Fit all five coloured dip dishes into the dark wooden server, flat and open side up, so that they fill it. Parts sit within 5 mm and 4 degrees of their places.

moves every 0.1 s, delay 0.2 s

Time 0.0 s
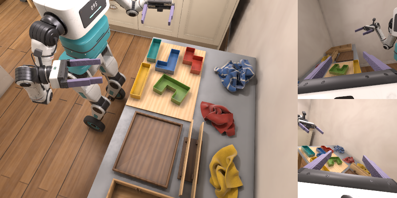C559 R451652372597511522524469408128e362713380 L504668463483510402402507517128e467711557

hold
B505500506
B516500521
B529501538
R504501500 L503501500 B537502548
L502501501 B537502548
B529501539
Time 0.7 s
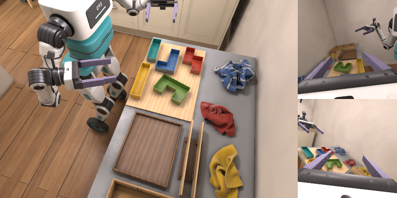C559 R466652373595511530532469410128e374713376 L513667469491510401401507509128e468711558

B515500521
hold
R496499499 L497498499
L499499499
hold
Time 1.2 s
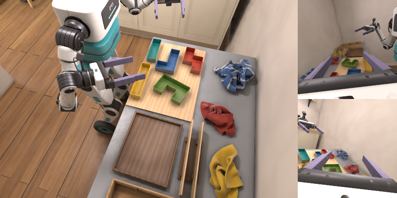C559 R486652377592511538540469414128e398713369 L523668476500510401400507500128e470711561

hold
hold
R505502506500497502485 L497494506
R511505514500493504470 L495488514
R516509523499490506500 L493481522
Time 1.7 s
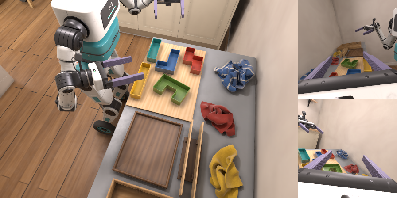C559 R485652377591512539540469414128e397713369 L522667476500510401400507500128e470711561

R519512530498487508460 L490476526
R519514534497486510460 L490476526
R517516535496486511460 L491480522
R514519534494486511477 L494485516
R511521533493487511481 L496490511
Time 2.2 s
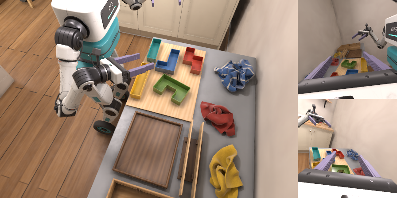C559 R495658392578526557562474426081e401705359 L518656488501510401400507500128e470707568

R507522531492488512500 L498495505
R505524528491489512485
R502526524490490511500
R500527521489491511485e526476487
R498529517488491512500e531483492
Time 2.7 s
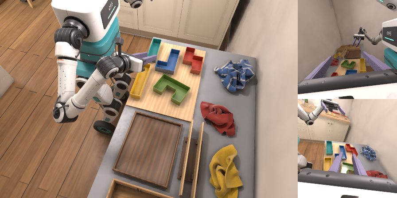C559 R499671409555550567582481447039e410689344 L516652492501510401400507500128e471705571

R496530513487492512500e532488497
R495531509486493511500e531494501
R493531506486494510500e529497504
R492532501486495510500
R492532498485496510500
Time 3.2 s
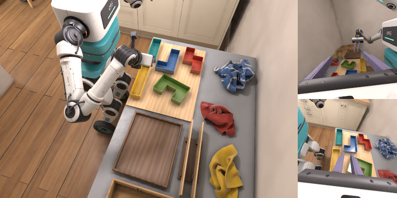C559 R497687416532575558593489464024e426680340 L516653492501510401400507500128e471705571

R491533494484496510500
R490533492485497510500
R491532491487498508500e510495502
R493529492489498506500e507494500
R496523495492499504500e505499501
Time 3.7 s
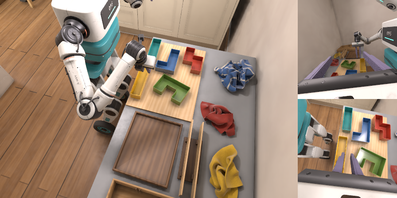C559 R493705414513592536596497473024e437680344 L516653492500510401400507500128e471705571

R498517499496500502500
R500508500499500501500
hold
R500500500
hold
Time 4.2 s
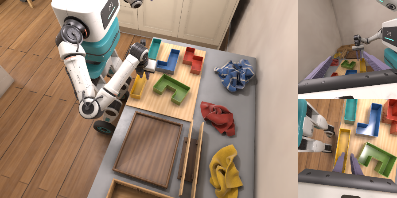C559 R491714412507596527597500474024e439680344 L516653492500510401400507500128e471705571

R500501500
R501507502
R502514503
R502519505
R502521505
R501519505
R501514504
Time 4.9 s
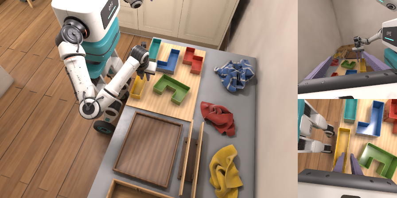C559 R492720413507596527597500474024e439682345 L516653492500510401400507500128e471705571

R501509503
R501505501
hold
hold
R500500500500500500476
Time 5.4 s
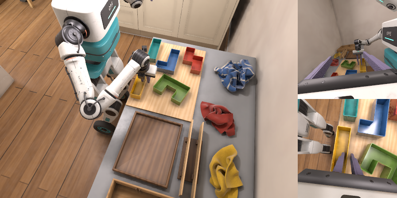C559 R492727415507596527597500474024e438685346 L516653492500510401400507500128e471705571

hold
hold
hold
hold
hold
hold
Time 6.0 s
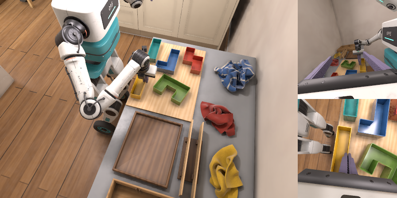C559 R492727415507596527597500474003e438685346 L516653492500510401400507500128e471705571

hold
R500490500
R500479500500501500500
R501470497500505500500
R503468492500510500500
R505475488500514500500
R505484486500517500500
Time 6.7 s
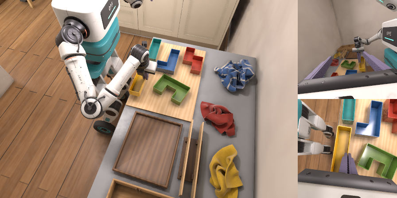C559 R493717414509596526595500469003e440682346 L516653492500510401400507500128e471705571

R505490485500518500500
R504492484500519500500
R504494484500519501500
R504495483500518501500
R504495483500518500500
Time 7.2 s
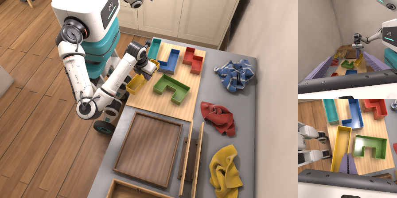C559 R495710406517596522580500440003e438678342 L516653492500510401400507500128e471705571

R503495483500519500500
R502496484500519500500
R502497483500518500500
R501497483500518500500
R501498482500519500500
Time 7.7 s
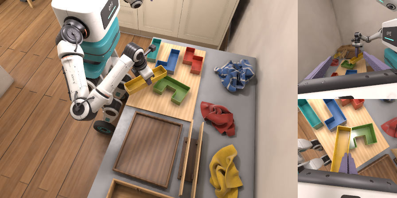C559 R497708397523596515554500416003e433675340 L516653492500510401400507500128e471705571

R501498482500518500500
R500498482500518500500
R500498482500519500500
R499498482500519500500
R499498482500518500500
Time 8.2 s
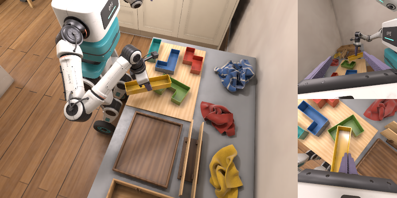C559 R498707387527596506521500402003e429673338 L516653492500510401400507500128e471705571

R499499482500518500500
R498499481500519500500
R497499481500519500500
R497500482500518500500
R496500482500518500500
